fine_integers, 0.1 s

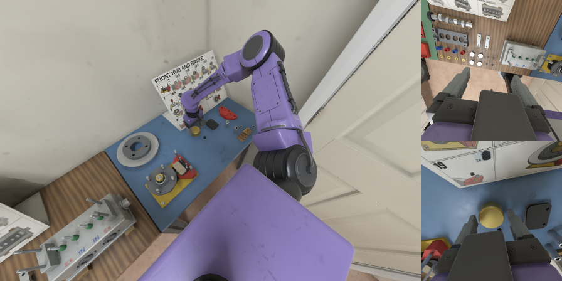R 507 -344 35, 0 1 -100, 0 -100 -1, 69. L 421 429 379, 0 0 -100, 0 -100 0, 94. Base. Head -46 56. Camera 100 -51 659, 39 -40 -83, -72 -70 0
50734,-34442,3515,-31365,29,36,6899,42055,42910,37905,-31409,11,-11,9400,0,0,0,-7998,9816

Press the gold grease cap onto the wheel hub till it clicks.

50672,-34375,2400,-31362,24,-18,6899,42014,42940,37878,-31410,9,-14,9400,-1,5,0,-7979,9808
